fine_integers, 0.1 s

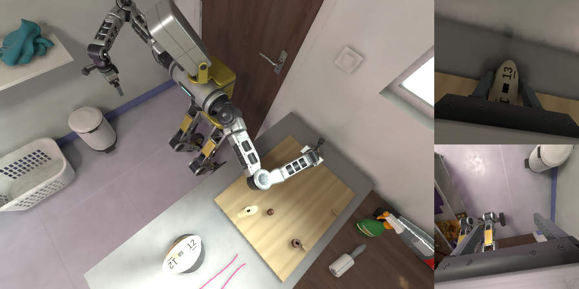R 327 -332 962, 0 0 -100, 0 -100 0, 110. L -300 578 822, -71 0 -71, -1 100 0, 55. Base. Camera 477 542 1827, -35 -30 -89, -75 66 8
32726,-33167,96184,31416,0,2,11000,-29985,57760,82247,59,-23583,41,5495,0,0,0

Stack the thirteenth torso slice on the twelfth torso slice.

32731,-33174,96182,31417,0,2,11000,-29872,57734,85565,11,-23560,10,4499,22,1,0
